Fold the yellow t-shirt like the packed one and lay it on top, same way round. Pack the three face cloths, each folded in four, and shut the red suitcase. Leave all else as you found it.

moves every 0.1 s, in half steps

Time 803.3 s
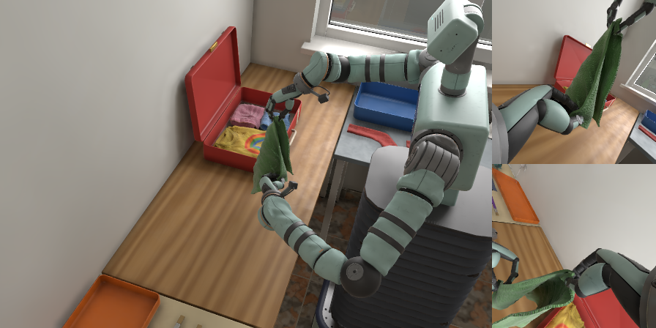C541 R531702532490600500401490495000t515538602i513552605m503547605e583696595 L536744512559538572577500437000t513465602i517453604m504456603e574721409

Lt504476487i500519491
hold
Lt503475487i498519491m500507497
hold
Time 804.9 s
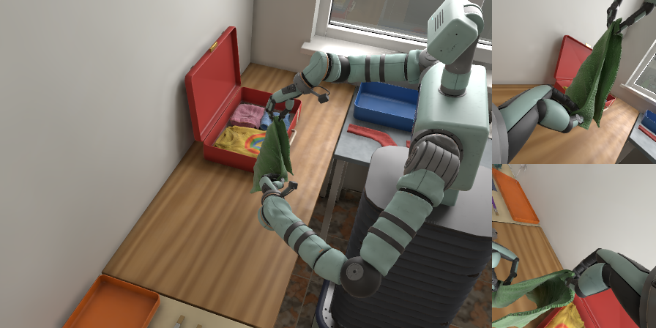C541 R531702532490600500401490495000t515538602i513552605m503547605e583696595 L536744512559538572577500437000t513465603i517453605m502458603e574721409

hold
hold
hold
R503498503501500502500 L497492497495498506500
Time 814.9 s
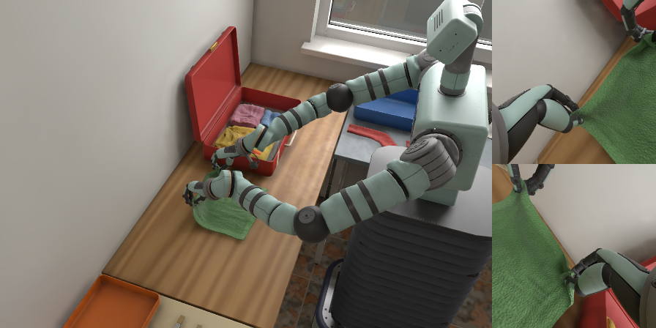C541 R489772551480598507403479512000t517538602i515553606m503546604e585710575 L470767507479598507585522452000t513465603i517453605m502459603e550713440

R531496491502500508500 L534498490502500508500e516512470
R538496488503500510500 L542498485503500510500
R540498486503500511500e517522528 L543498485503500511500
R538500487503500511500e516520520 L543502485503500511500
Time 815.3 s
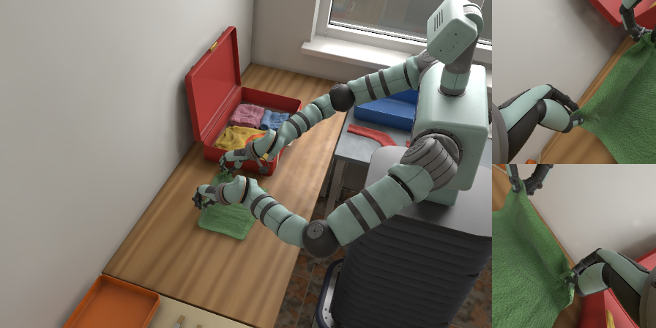C541 R496772548473596510405472512000t517538602i515553606m503546604e589716583 L478767504472596509583528452000t513465603i517453605m502459603e555717431

R534502488503500511500e517522516 L542506485503500511500
R532506488503500511500 L540510488505500511500
R533512490504500513500 L540516486506500513500
R533514490504500513500 L540518486504500513500
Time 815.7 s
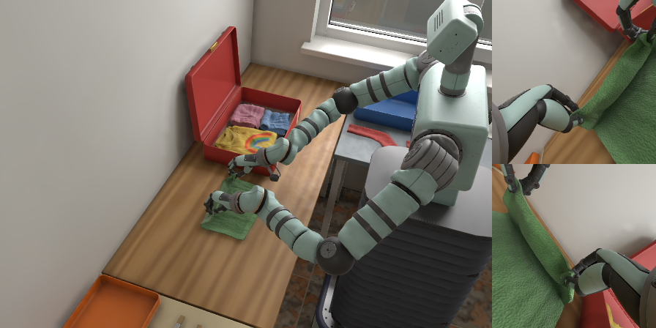C541 R503774545464593512408463510000t517539602i515553606m503546604e594721586 L487770500464592512580538454000t513464603i517453605m502459603e564724425

R530516489503500511500 L540520486504500513500
R530516489505500511500 L538520487504500513500
R530514489505500511500 L538522488503500511500
R529514491503502511500 L536522489503500510500
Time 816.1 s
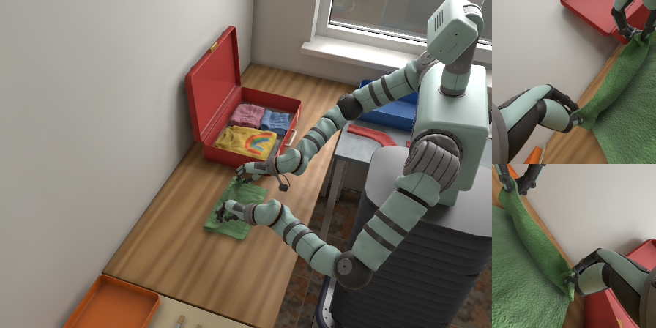C541 R509778543456589516411455509000t517539602i515553606m503546604e599727586 L495775497455588515576546455000t513464603i517453605m502459603e576732422

R527514492503500510500 L534522488503500510500
R527514492503500510500e513512494 L536524487503500510500
R527514492503500510500e513512494 L536524489503500510500
R527514492503500510500e515516493 L534520490503500510500
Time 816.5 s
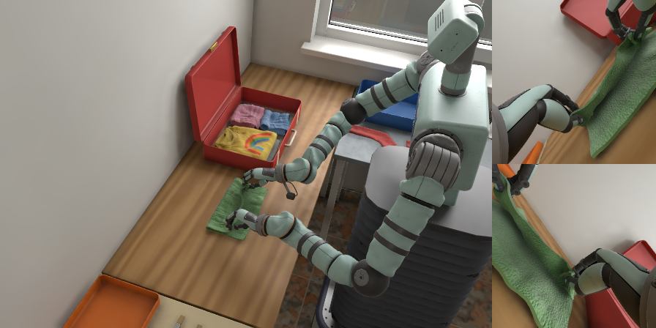C541 R514781541450585518415448508000t517539602i515553606m503546604e602731585 L502781494449585517573552456000t513464603i517453605m502459603e587739421

R523510493502500508500m501492496 L529516491503500510500
R518506497502500506500 L522510496502500508500
R510502499 L512504498
hold
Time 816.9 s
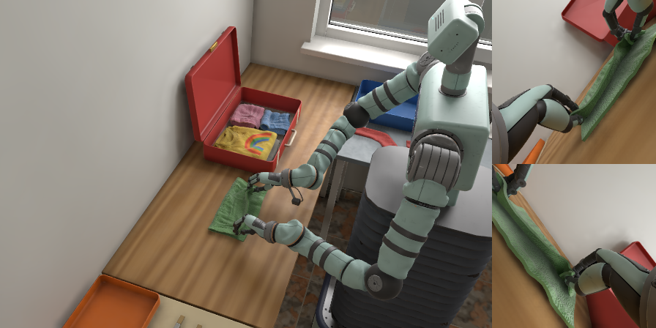C541 R518783540446582519417444507000t517539602i515553606m504546604e605734584 L506784493445582519570557457000t513464603i517453605m502459603e595743422

hold
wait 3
R501498502
hold
hold
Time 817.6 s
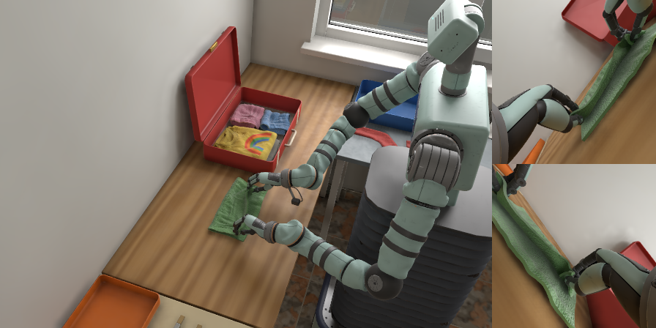C541 R517784540446582519417444507000t517539602i515553606m504546604e605733584 L506784493445582519570557457000t513464603i517453605m502459603e595743422

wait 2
Rt500519490i501477491m500493497 Lt504474486i499522490m502506497
Rt499515492i502480492m500495497 Lt503481491i499516493m502503499
Rt498513494i500482493m500495498 Lt501496498i500505498m501497501
Rt494508497i496486495m500498499 Lt500506501i501498500m500492502
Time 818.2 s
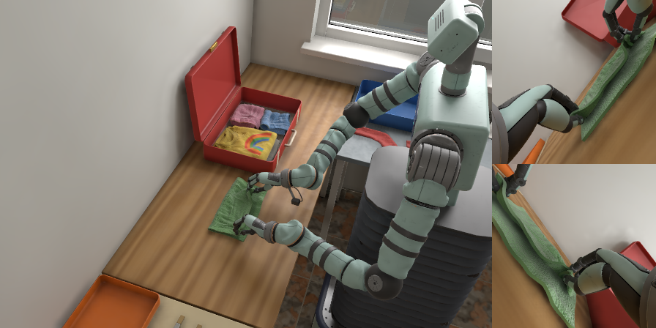C541 R517784540446582519417444507000t520539602i519553606m504546604e605733584 L506784493445582519570557457000t513465603i517452606m504458604e595743422

Rt493498501i497492497m500501500 L504496501t500507501i501497500m500491502
Rt494491503i499496499m500504501 Lt500507501m500492501
Rt494489502i500498499m500505501 Lt500505501i500497500
R504496501t494489501i500500499m500506500 Lt500504500i500497499m500497500
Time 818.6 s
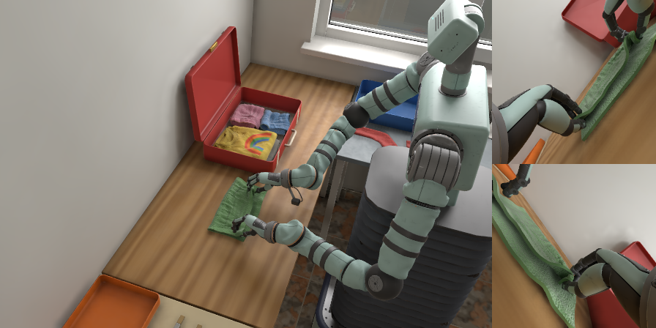C541 R517784540446582519417444507008t514529604i517551605m504550605e605733584 L506784493445582519570557457011t513472604i518450605m503448605e596743422

R506494500t496492500m500503500 L504496499t500503500i500497500m500498500
R506494500t499494500i500504500m500504500 L506494498t500504500i500496500m500497500
R510496497t501498500 L506494500m500497500
R514496498t502498500i500505500m500504500 L510494499t500504500i500496500m500496500
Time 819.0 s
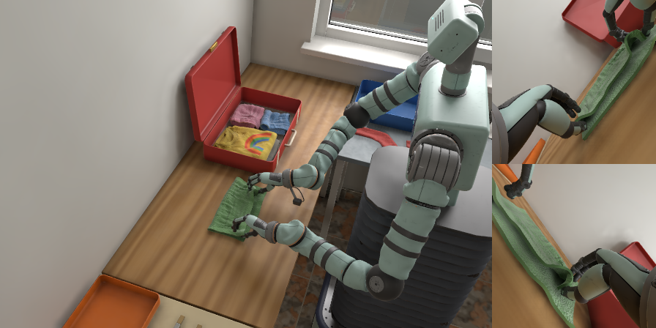C541 R519783539446582519417444507019t512523604i517554605m504555605e605734585 L507783493445582519570557457018t513476604i518446605m503445605e596743422

R520494498m500503500 L517494495
R528492496t501497500i500504500m500503500 L522494491t500503500i500496500m500497500e512494484
R534492496t500498500m500502500 L526492490
R536494495 L526492488
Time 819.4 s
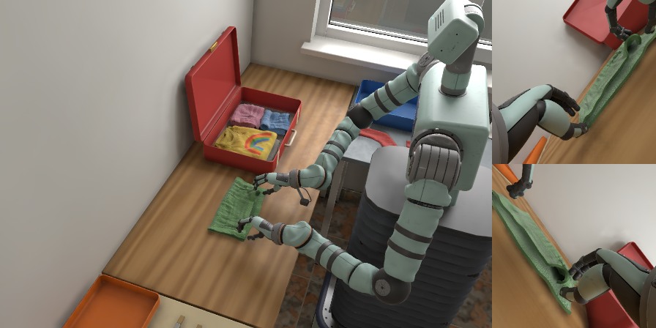C541 R525782538446582519417444507025t513521604i518558605m503558605e609736587 L512782490445582519570557457024t513479604i518442605m503442605e599742419

R532492497 L524492491t500501500
R530492497 L522492491
R529492498e511506507 L519492492
R524494497e508504506 L515492495
